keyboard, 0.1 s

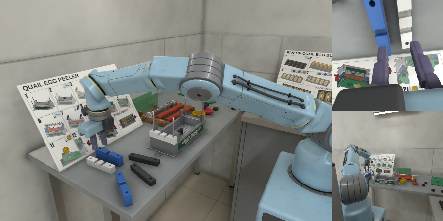R -211 395 692, -1 100 1, -50 0 -87, 30. Base. Camera 474, 0 38 93, 100 0 0

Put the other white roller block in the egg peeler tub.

-
